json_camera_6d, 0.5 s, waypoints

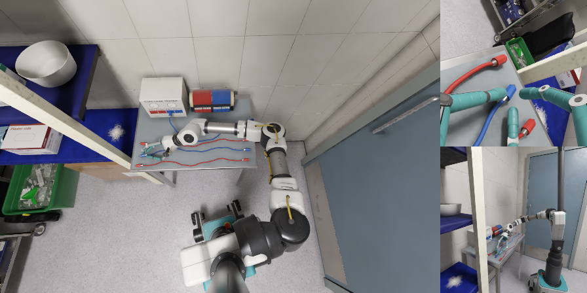R -377 33 964, -85 31 42, -38 -92 -11, 20, tips 0 -17 200, 13 8 200, -15 8 200. Base. Camera 945, 0 -36 -93
{"arm": {"position": [-0.377, 0.033, 0.964], "rotation": [-0.351, 0.260, -0.900, -0.384, -0.916, -0.114], "gripper": 0.020, "thumb": [0.000, -0.017, 0.200], "index": [0.013, 0.008, 0.200], "middle": [-0.015, 0.008, 0.200]}, "base": [0.000, 0.000, 0.000]}

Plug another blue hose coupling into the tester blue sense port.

{"arm": {"position": [-0.350, 0.022, 0.946], "rotation": [-0.350, 0.259, -0.900, -0.385, -0.916, -0.114], "gripper": 0.018, "thumb": [0.000, -0.016, 0.200], "index": [0.013, 0.008, 0.200], "middle": [-0.014, 0.008, 0.200]}, "base": [0.000, 0.000, 0.000]}
